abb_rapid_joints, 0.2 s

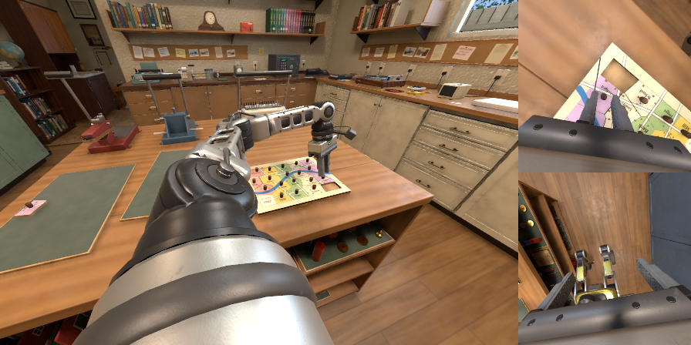R joints 152 40 -109 107 -40 100 -116, 306 -153 331, 0 0 -100, 0 -100 0, 110. L joints 59 74 -51 72 94 -90 112, 447 502 50, 12 -23 -97, -90 -44 0, 24. Torso joints 293. Base. Head 72 35. Camera 67 84 404, 25 78 -57, 95 -31 0
T_ROB_R: MoveAbsJ [151.9,40.0,-108.7,107.1,-39.6,99.8,-116.5], vmax, fine, tool0;
T_ROB_R: g_MoveTo 110.0;
T_ROB_L: MoveAbsJ [58.7,74.2,-51.1,72.1,93.6,-89.9,111.7], vmax, fine, tool0;
T_ROB_L: g_MoveTo 24.4;
Set_torso [293.1];
Set_base [0.0,0.0,0.0];
Set_head [72.2,34.8];

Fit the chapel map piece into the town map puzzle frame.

T_ROB_L: MoveAbsJ [58.6,77.0,-50.2,74.1,95.3,-92.0,108.9], vmax, fine, tool0;
